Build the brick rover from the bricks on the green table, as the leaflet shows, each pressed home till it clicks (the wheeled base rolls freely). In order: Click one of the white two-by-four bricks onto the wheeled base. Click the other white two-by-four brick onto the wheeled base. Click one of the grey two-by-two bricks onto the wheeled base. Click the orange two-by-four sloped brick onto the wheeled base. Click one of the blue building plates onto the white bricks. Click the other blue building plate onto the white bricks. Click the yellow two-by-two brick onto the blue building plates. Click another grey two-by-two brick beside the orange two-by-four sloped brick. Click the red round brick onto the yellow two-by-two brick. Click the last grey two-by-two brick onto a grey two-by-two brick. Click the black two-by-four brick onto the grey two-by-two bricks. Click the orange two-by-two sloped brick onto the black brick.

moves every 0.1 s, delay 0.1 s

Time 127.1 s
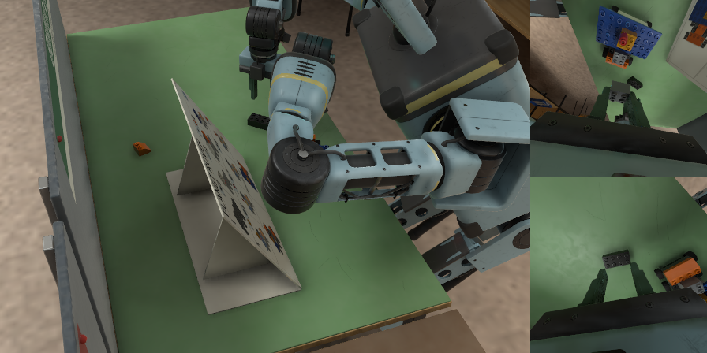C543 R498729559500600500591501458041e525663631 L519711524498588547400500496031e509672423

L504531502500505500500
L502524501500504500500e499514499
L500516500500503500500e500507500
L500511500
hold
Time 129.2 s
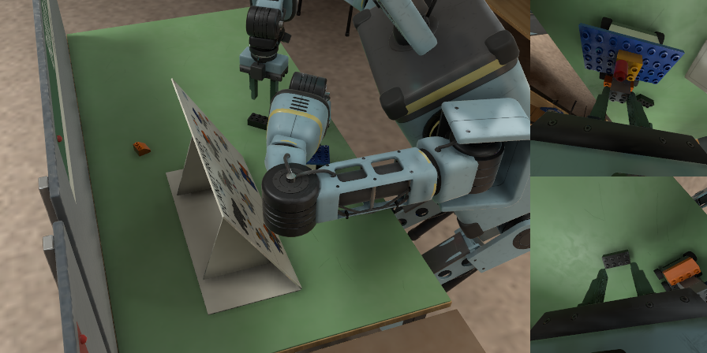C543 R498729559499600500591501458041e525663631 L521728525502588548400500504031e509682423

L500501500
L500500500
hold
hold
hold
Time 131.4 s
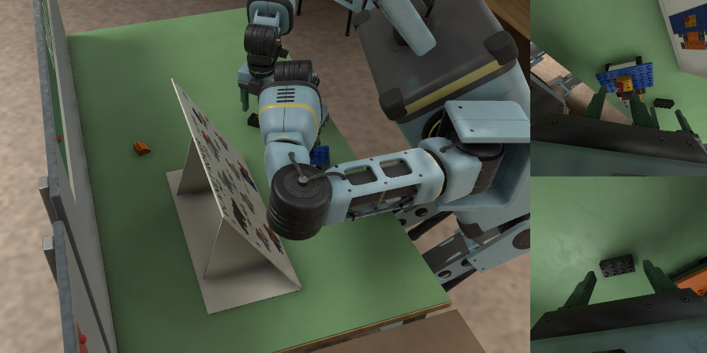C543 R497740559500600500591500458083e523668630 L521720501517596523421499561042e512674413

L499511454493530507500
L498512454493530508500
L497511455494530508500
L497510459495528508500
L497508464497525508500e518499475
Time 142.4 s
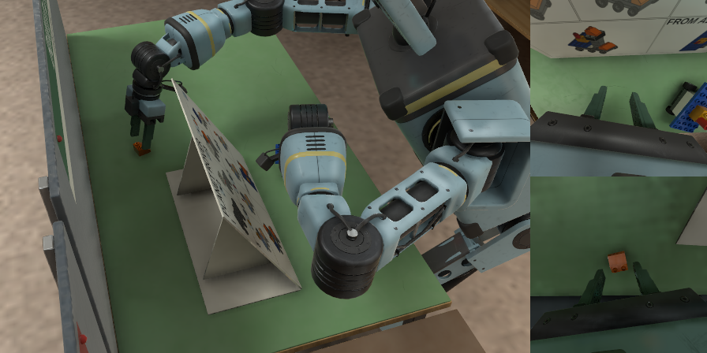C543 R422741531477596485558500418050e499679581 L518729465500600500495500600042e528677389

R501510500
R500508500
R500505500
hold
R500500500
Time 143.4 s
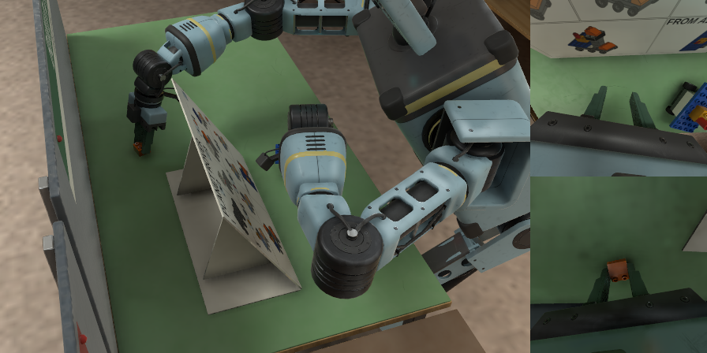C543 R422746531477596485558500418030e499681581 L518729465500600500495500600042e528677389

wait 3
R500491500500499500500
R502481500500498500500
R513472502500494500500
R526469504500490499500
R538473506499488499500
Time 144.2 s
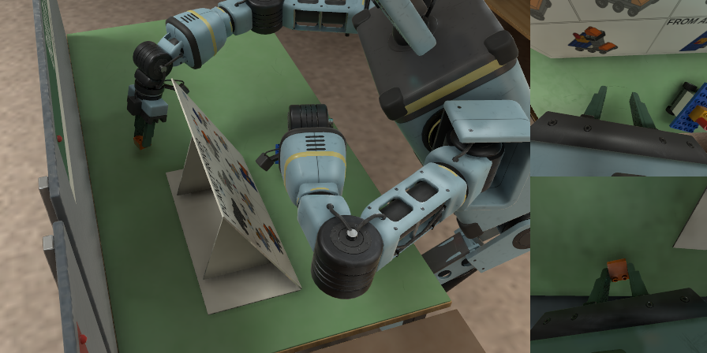C543 R426736531478596483563501422030e500674588 L518729465500600500495500600042e528677389

R547482507499487499500
R552487506500487499500e515484541
R553488504500487499500
R552489502500487499500
R553490502500487499500
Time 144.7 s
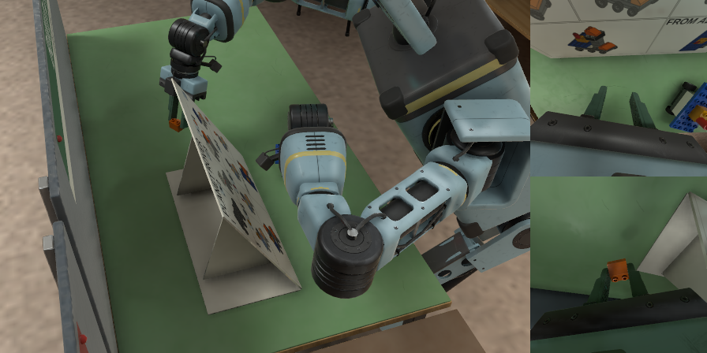C543 R454727534483596478581501441030e508666609 L518729465500600500495500600042e528677389

R553489500500487499500
R552489498500487499500e513491519
R553488497500487499500e512489515
R553489496500487498500
R553489494500487498500
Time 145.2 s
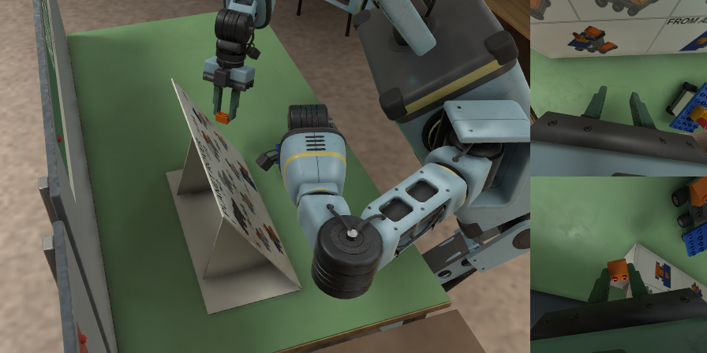C543 R483720533489596475593501462030e515662619 L518729465500600500495500600042e528677389

R552489493500487499500
R552488491500487499500e504490501
R550489490500488499500e502488498
R546490490500489499500e500489496
R541492490499489499500
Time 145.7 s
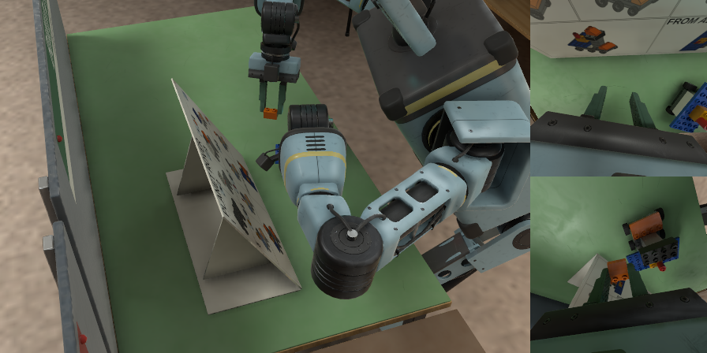C543 R508715528495596473598501483030e517657620 L518729465500600500495500600042e528677389

R533497491499491499500
R524501493500494500500
R513506496500496500500
R504508499
R501506500
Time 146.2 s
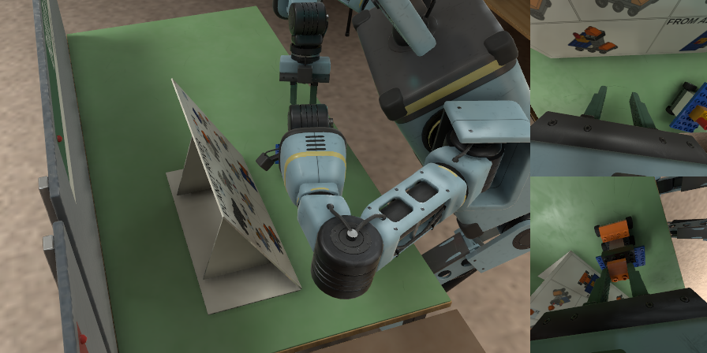C543 R521715525498596472600500495030e515657617 L518729465500600500495500600042e528677389

R500502500
hold
hold
R500501500
R500502500
R500503500
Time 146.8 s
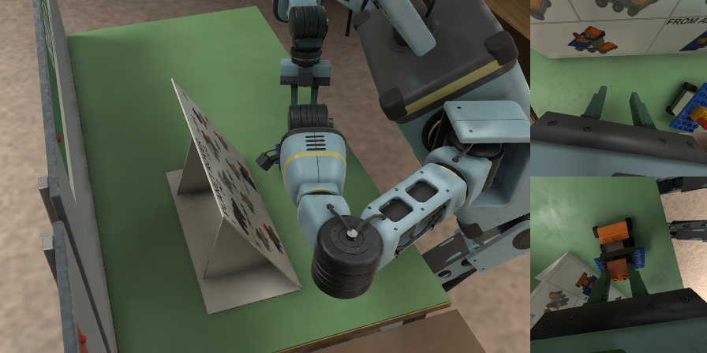C543 R521716525499596472600500495030e515657617 L518729465500600500495500600042e528677389

R500504500
R500504500
R500504500
R500506500
R501509501
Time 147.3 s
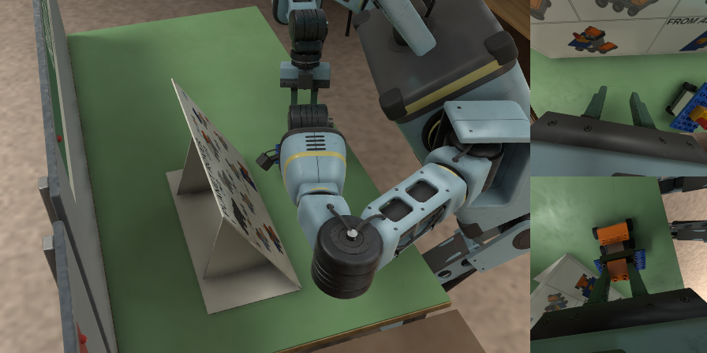C543 R521718525499596472600500495030e515658617 L518729465500600500495500600042e528677389

R501512501
R501514501
hold
R500509501
R500505501e499497497
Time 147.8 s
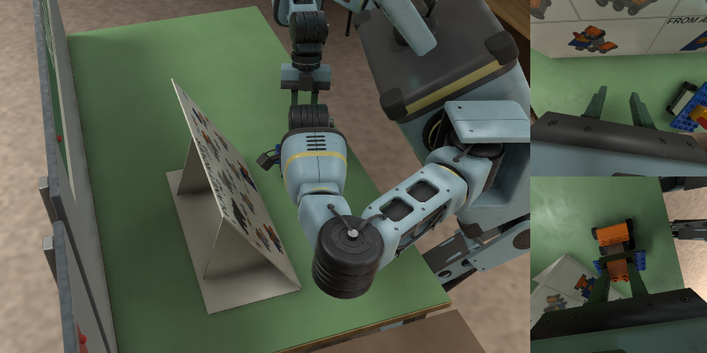C543 R521719524498596471600501495030e515659617 L518729465500600500495500600042e528677389

R500501501
R500500501
hold
hold
R500500500
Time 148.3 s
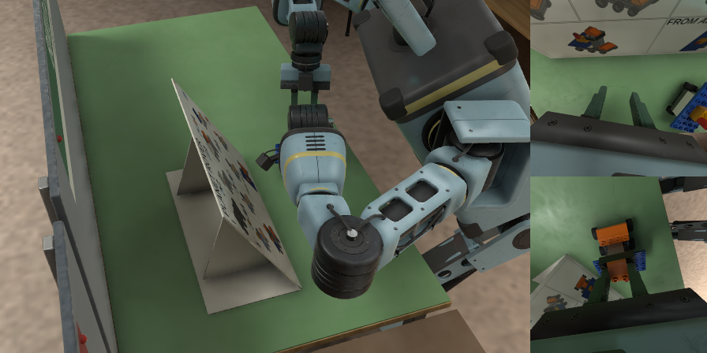C543 R521719525498596472600500495030e515658617 L518729465500600500495500600042e528677389

hold
hold
hold
R500500500500500500511
hold
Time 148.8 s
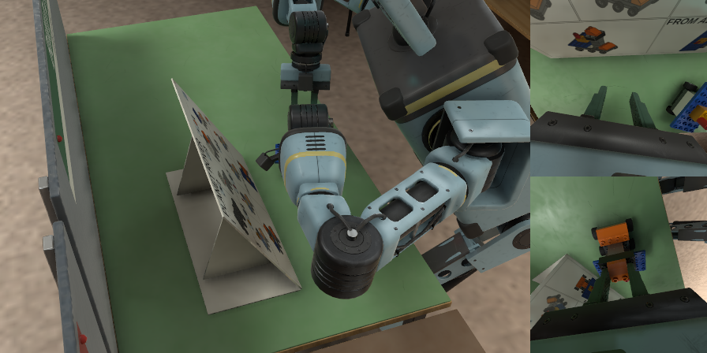C543 R521719525498596472600500495032e515658617 L518729465500600500495500600042e528677389

hold
hold
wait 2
R500491500
R500482503
R498475516
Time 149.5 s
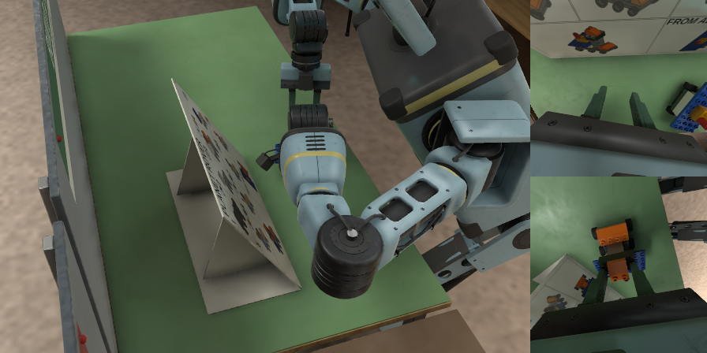C543 R521716525498596472600500495041e516656618 L518729465500600500495500600042e528677389

R497471530
R497473538
R498478539500500499519e535502536
R498483534e530505528
R498486527e524506522
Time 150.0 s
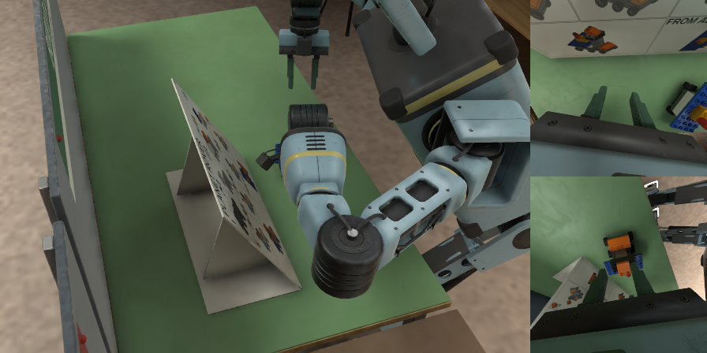C543 R520703542498596472600500495053e533657636 L518729465500600500495500600042e528677389

R498491519
R499494512
hold
R500499501
hold
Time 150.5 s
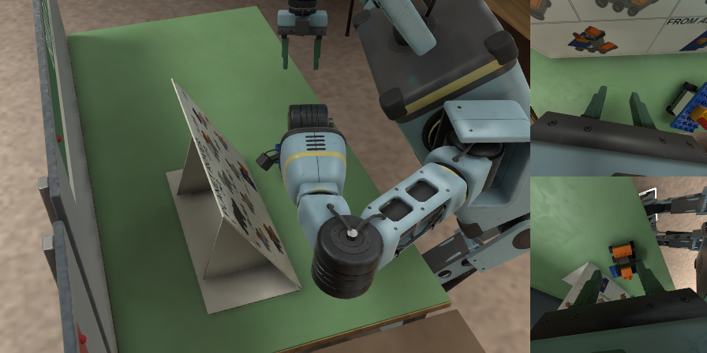C543 R520699550499596472600500495060e538658640 L518729465500600500495500600042e528677389

hold
hold
hold
hold
hold
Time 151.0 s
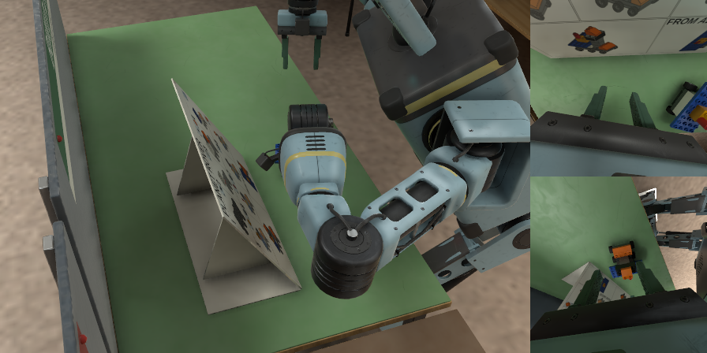C543 R520699550499596472600500495060e538658639 L518729465500600500495500600042e528677389

hold
hold
hold
hold
hold
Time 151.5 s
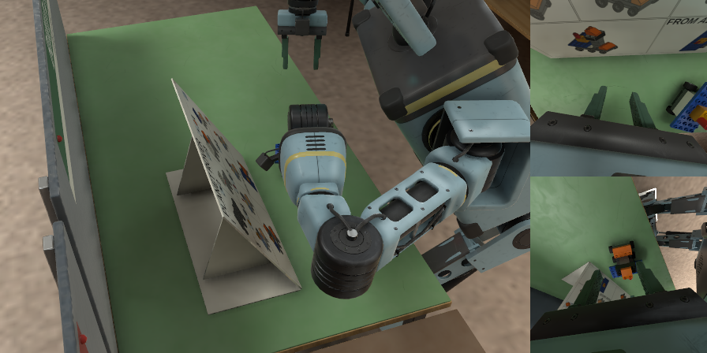C543 R520699550499596472600500495060e538658639 L518729465500600500495500600042e528677389

done
